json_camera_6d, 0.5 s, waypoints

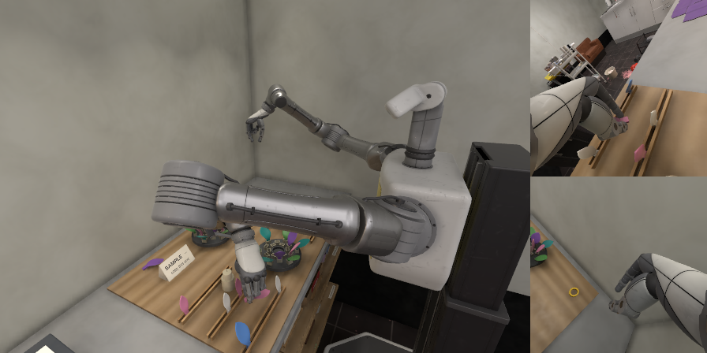R -46 -181 1260, 5 92 38, -98 -4 21, 10, tips 16 32 134, 17 68 135, 7 48 80, -11 44 71. L -45 327 713, 2 95 33, -42 -29 86, 2, tips 16 -36 134, 17 -60 135, 7 -48 72, -11 -44 64. Base. Camera 641, -3 -92 -38
{"right": {"position": [-0.046, -0.181, 1.260], "rotation": [-0.209, 0.385, -0.899, -0.977, -0.039, 0.211], "gripper": 0.010, "thumb": [0.016, 0.032, 0.134], "index": [0.017, 0.068, 0.135], "middle": [0.007, 0.048, 0.080], "ring": [-0.011, 0.044, 0.071]}, "left": {"position": [-0.045, 0.327, 0.713], "rotation": [-0.906, 0.155, -0.393, -0.422, -0.288, 0.860], "gripper": 0.002, "thumb": [0.016, -0.036, 0.134], "index": [0.017, -0.060, 0.135], "middle": [0.007, -0.048, 0.072], "ring": [-0.011, -0.044, 0.064]}, "base": [0.000, 0.000, 0.000]}

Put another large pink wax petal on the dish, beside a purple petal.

{"right": {"position": [-0.045, -0.181, 1.259], "rotation": [-0.209, 0.384, -0.899, -0.977, -0.039, 0.211], "gripper": 0.010, "thumb": [0.016, 0.032, 0.134], "index": [0.016, 0.069, 0.135], "middle": [0.007, 0.047, 0.080], "ring": [-0.011, 0.044, 0.071]}, "left": {"position": [-0.035, 0.277, 0.736], "rotation": [-0.972, 0.114, 0.207, 0.158, -0.336, 0.928], "gripper": 0.000, "thumb": [0.016, -0.042, 0.133], "index": [0.018, -0.055, 0.133], "middle": [0.007, -0.047, 0.072], "ring": [-0.011, -0.044, 0.064]}, "base": [0.000, 0.000, 0.000]}
